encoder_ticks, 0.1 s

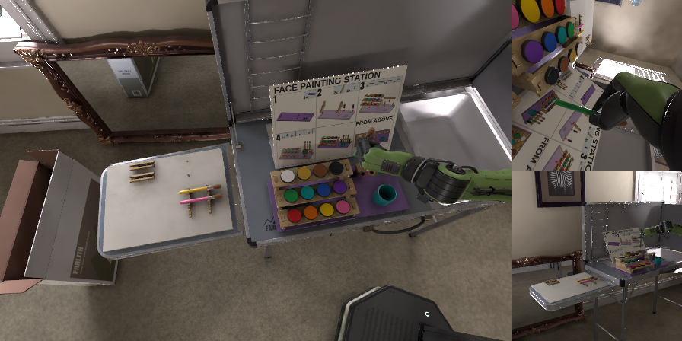R joints -2 53 120 -59 -17, 521 -453 1019, 40 -81 -42, 90 44 1, 1, tips 15 35 124, 16 56 125, 6 45 63, -10 43 56. Torso joints 717. Base. Camera 654 3 1691, 16 -38 -91, -94 -35 -2
2022,2645,3418,1372,1856,1,15,35,124,16,56,125,6,45,63,-10,43,56,717,0,0,2048

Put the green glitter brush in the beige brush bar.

2029,2636,3414,1370,1845,1,17,51,118,19,40,119,6,45,63,-10,44,56,717,-38,1,2000
